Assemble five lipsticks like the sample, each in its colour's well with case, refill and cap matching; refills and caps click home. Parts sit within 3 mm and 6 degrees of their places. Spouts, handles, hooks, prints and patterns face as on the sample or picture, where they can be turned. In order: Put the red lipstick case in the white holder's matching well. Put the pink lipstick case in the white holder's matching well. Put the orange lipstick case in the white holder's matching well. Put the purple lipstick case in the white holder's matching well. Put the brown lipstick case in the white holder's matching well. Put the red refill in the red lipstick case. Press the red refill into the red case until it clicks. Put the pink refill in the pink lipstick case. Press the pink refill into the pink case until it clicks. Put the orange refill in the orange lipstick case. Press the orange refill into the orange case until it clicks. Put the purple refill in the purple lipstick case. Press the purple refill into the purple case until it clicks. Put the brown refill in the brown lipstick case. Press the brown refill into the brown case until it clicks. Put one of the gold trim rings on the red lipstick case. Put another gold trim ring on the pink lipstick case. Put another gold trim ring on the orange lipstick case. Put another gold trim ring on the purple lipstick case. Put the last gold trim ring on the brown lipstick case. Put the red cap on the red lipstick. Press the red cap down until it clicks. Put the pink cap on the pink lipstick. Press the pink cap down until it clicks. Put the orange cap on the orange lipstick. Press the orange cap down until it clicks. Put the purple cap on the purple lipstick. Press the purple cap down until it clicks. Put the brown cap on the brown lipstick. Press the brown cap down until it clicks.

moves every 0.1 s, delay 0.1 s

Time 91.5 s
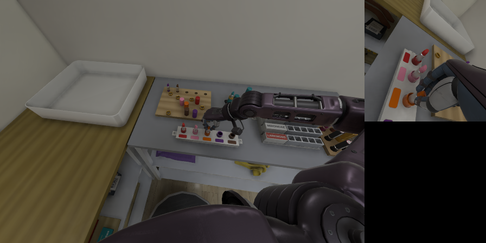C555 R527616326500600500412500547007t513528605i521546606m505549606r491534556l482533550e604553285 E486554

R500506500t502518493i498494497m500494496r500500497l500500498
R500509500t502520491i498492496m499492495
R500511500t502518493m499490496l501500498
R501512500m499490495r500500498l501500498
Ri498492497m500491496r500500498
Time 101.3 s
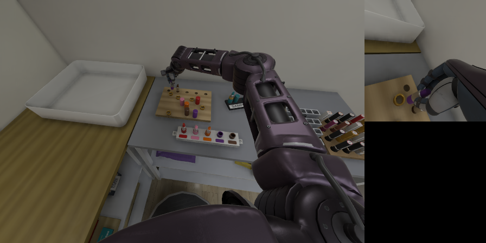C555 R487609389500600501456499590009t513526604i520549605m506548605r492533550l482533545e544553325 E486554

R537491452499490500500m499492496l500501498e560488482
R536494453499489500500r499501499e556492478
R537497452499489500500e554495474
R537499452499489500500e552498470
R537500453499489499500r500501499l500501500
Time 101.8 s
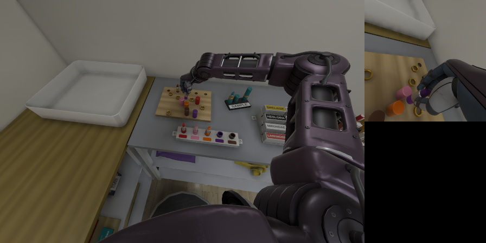C555 R505606367500600501441499581009t513526604i520549605m505547605r491534548l482534543e574548315 E486554

R537502453499488499500
R536503453500489500500
R536504453500489500500
R537506453499489500500
R536508454499489499500
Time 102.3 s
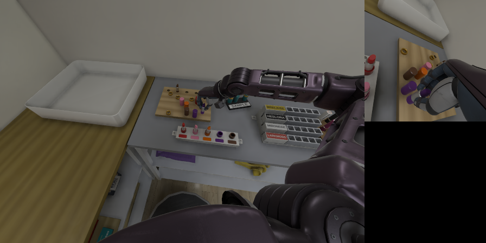C555 R523607344500600501427499568009t513526604i520549605m505547605r492535547l482535543e596549297 E486554

R535510456499489499500
R532510460499490500500
R525510468499492500500
R516510479500495500500
R508508489
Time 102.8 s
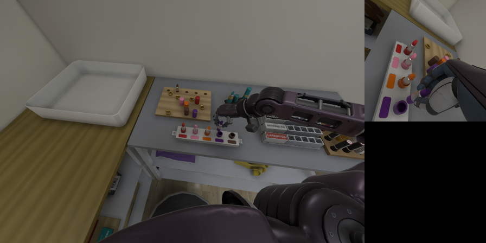C555 R539611325500600500417500556009t513526604i520549605m505547605r492535547l482535543e609554274 E486554

hold
hold
hold
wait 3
R499500501
hold
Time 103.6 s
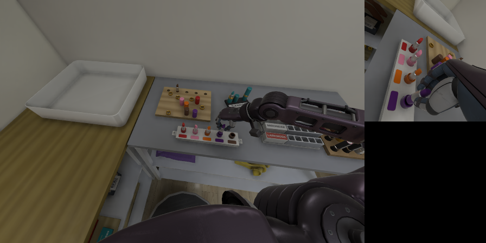C555 R540613323500600500417500555009t513526604i520549605m505547605r492535547l482535543e610555270 E486554

hold
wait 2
R499501500
R499502500
R499504500
R499505500
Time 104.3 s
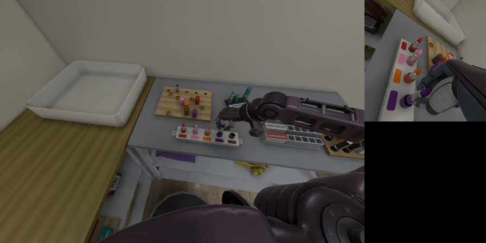C555 R540613324500600501417500555009t513526604i520549605m505547605r492535547l482535543e610555271 E486554

R499506499
R499506499
R499506499
R499506500
R499506500
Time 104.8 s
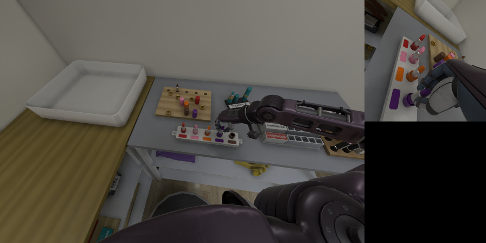C555 R540616324500600500417500555009t513526604i520549605m505547605r492535547l482535543e610555271 E486554

R499506500t499513495m499491495r500501499
R499506500
R499505500
hold
hold
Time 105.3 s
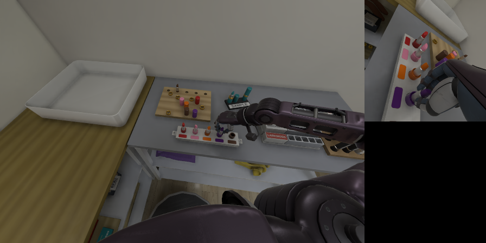C555 R540619324500600501417500555009t512526604i520548605m504547605r492536547l482535543e609555272 E486554

Rt500512497i499495499m500493497
Rt500505499i500498500m500497499
Rt500499500i500501500m500501500
Rt500498500i500503500m500503500
hold
hold
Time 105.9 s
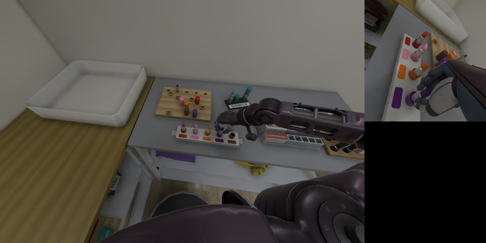C555 R540619324500600500417500555012t512524604i520550605m504548605r492536547l482535543e609555272 E486554

hold
R499497500t500501500i500502500m500504500r500500503l500499501
R499494500m501504500r500499503l500498505
R499492500i500502500r500498506l500499504
R499492499r500500504
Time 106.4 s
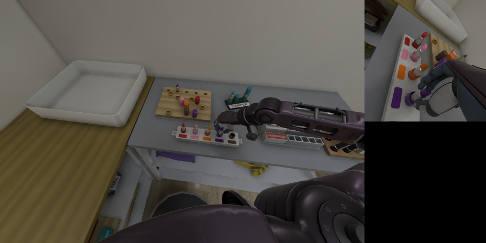C555 R540618324500600500417500555016t512524604i520553605m504553605r492535549l482534545e610555272 E486554

R499494500r500500503l500500501
Rr500500502l500500501
Rl500500501
Rr500499502l501499502
hold
R499500499t500504500i500495500m500495500
R500500498
